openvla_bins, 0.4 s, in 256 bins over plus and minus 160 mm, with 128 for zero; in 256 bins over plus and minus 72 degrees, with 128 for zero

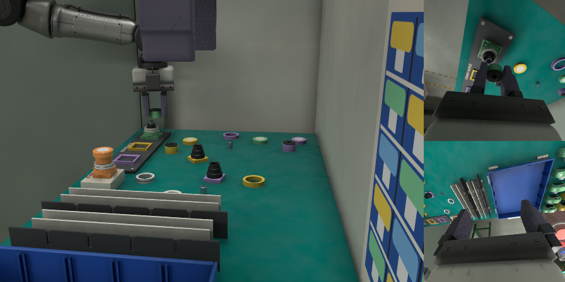R -24 -86 365, 1 96 29, -16 29 -95, 94. L -137 -76 1036, 2 96 28, 100 -4 8, 28. Base. Camera 302, -1 -96 -29

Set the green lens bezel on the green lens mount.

128 128 128 128 128 128 255 120 132 134 129 124 127 55 128 128 128
